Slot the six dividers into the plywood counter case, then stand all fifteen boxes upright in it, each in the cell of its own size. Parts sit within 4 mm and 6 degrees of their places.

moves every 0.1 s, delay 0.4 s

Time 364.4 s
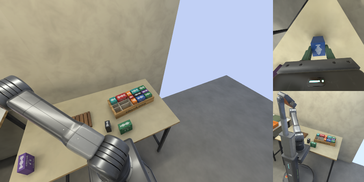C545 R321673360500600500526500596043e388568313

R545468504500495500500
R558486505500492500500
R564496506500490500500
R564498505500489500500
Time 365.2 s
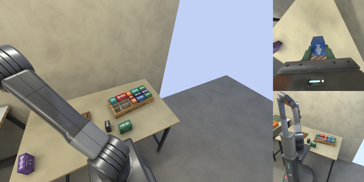C545 R352649363499600500511500599043e411538311

R564499505500489499500
R564499505500489499500
R564499506500488500500
R564499506500488500500
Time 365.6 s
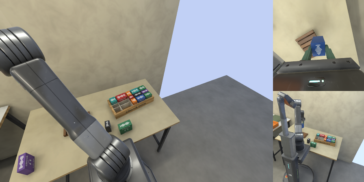C545 R379649365499600500494500600043e425529312

R564499506500489499500
R564499505501489499500
R564499505501489499500
R564499505500489499500
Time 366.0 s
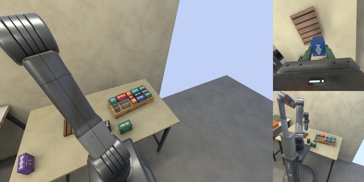C545 R407649368499600500477500597043e438522313

R563499506500488499500
R562500506500489500500
R559503505500492500500
R553507505500494499500
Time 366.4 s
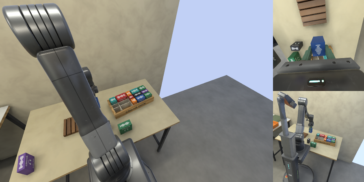C545 R434649370500600500461500592043e451518314

R538512504
R521514502
R508510501
R502503500
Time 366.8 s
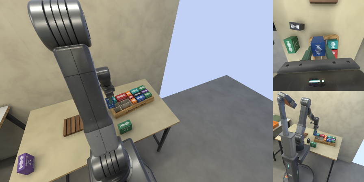C545 R461651373499600500448500586043e461518317

hold
hold
hold
hold
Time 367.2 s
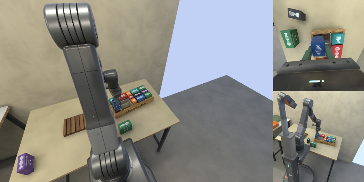C545 R465655373500600500448500586043e463519321

R499500499
hold
R499500499
hold
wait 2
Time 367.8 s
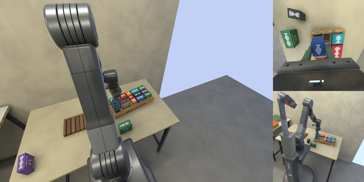C545 R464655373500600500449500586043e462519321

R500504499
R500510499
R500514499
R500514499
R500512499
R501508499
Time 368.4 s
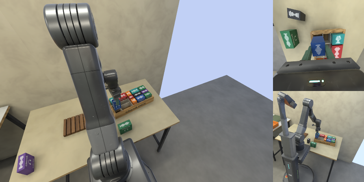C545 R464656373500600500449500586043e462520323

R501506499
R500505499
hold
hold
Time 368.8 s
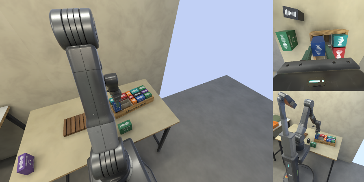C545 R464662373500600500449500586043e460523327

hold
R500505499
R500512499
R500518499
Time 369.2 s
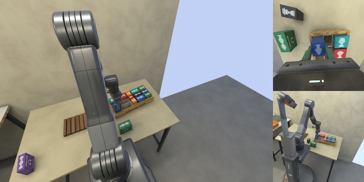C545 R464664373500600500449500586043e460524329

R500520499
R500518499
R500512499
R500507499
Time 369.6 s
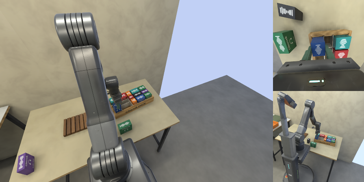C545 R464669373500600500449500586043e459527333

R501504499501500500509
hold
R500500499
R500500499500500500500
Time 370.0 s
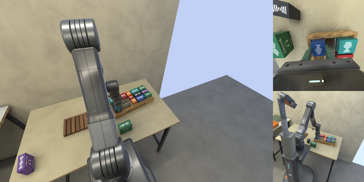C545 R464675373500600500449500586043e457531338

hold
hold
R500497499
R500488499
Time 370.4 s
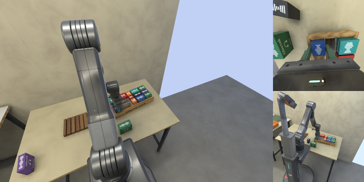C545 R464675373500600500449500586052e457531338

R501478497500500500514
R507471484500501500500
R515470468500502500500
R522479453500503500500
R526491445500504500500
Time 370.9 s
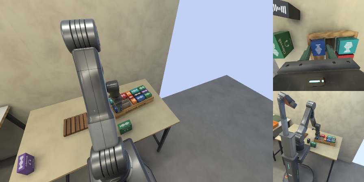C545 R464672373500600500449500586052e458528334

R526500444499504500500
R524505449499503500500
R517511464500502500500
R510514479
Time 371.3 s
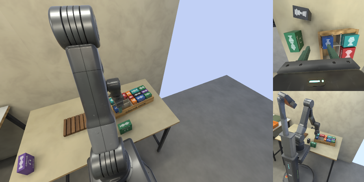C545 R473662355500600501452499588066e465518319

R504510490
hold
hold
hold
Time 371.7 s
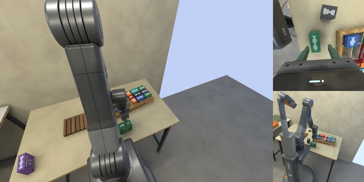C545 R480665340500600501455499589066e468518319

hold
hold
R500500500
hold
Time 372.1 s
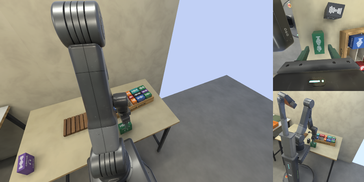C545 R481667338500600500455500589066e467518320

R500500500
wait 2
R499510500
R499521500
R500525500
R500523500
R500514500
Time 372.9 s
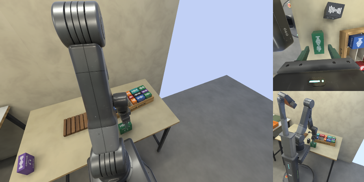C544 R481668339500600501455499589066e467520323

hold
hold
R500499498500500500475
hold
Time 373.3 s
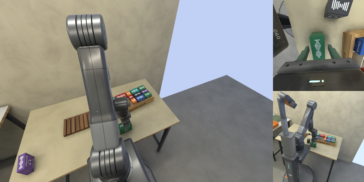C545 R481678339500600500455500589066e465528336

hold
hold
hold
R500500500
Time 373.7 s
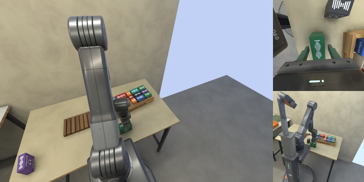C545 R481678339500600500455500589066e465528336

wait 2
R500490500
R500479499
R500465499
R500454500
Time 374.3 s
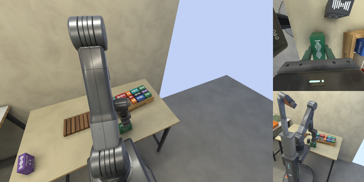C545 R481677339500600500455500589043e465528336

R500449509
R500452520500499500500
R499467538500498500500
R499484553500497500500
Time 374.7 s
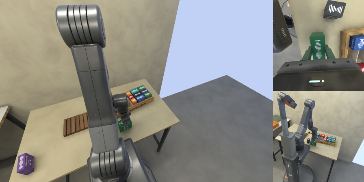C545 R481664339500600500455500589043e468516316

R499496561499497500500
R500500560499497500500
R500504555500497500500
R499507548501498501500
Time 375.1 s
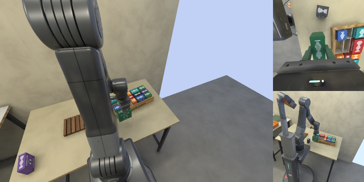C545 R480649358500600500452500588043e471512306

R499512533
R500514518501499500500
R500509506
hold
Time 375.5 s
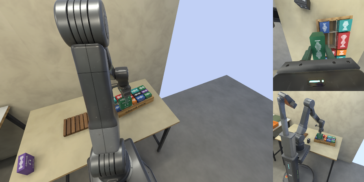C545 R480651378499600499449500586043e471519322

R500499498
hold
hold
hold
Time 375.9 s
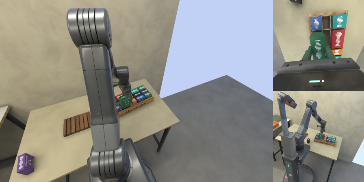C545 R480655383499600500449500586043e470522328

hold
R499499498
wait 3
R500504499
R501509499
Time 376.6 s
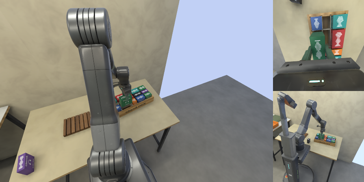C545 R480655383499600500449500586043e470522328

R501513499
R500514499
R499511499
R499508499
R500506499
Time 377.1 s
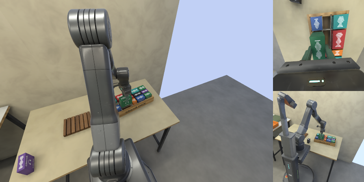C545 R480658383499600500449500586043e470524331

R500505498
hold
hold
hold
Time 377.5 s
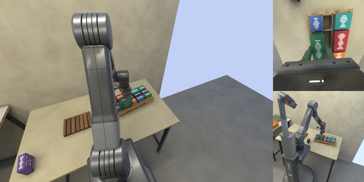C545 R480663383499600500449500586043e469526334

R500505499
R500512499
R500517499
R500520499
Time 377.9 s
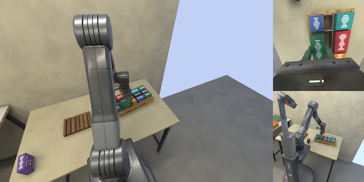C545 R480664383499600500449500586043e469527335

R500517498
R500512498
R500507499
R500504499500500500509
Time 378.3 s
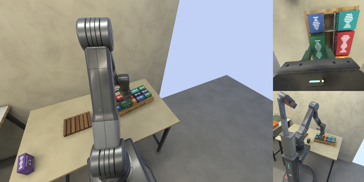C545 R480671383499600500449500586043e469531340

R500501499
hold
hold
R500498499
